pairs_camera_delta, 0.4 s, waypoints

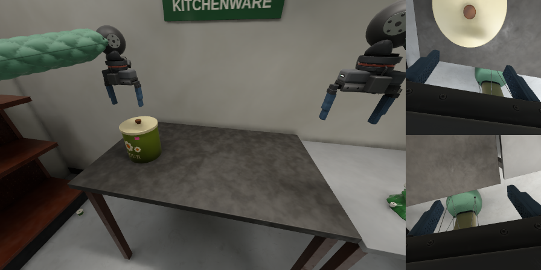R 403 -50 427, 0 86 51, 97 12 -20, 110. L -303 -132 616, 1 86 51, 97 11 -20, 110. Base. Camera 520, 0 -86 -52

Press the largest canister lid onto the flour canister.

done
